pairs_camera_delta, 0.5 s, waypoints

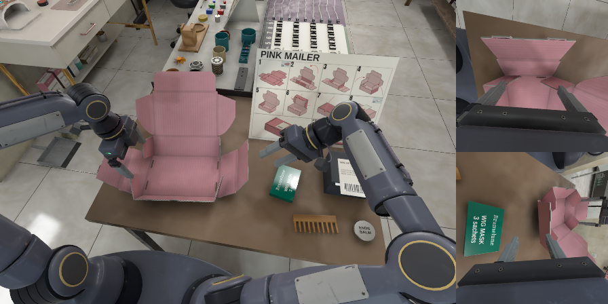R 121 18 677, -68 40 62, -74 -41 -54, 56. L -272 14 709, 14 54 83, 10 -84 54, 110. Base. Camera 677, -3 -57 -82

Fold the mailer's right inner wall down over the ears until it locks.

R: position x=+0 y=+0 z=+0 | L: position x=+7 y=+9 z=+9 rotation rx=-0.4 ry=-1.7 rz=-0.3 grip=-49
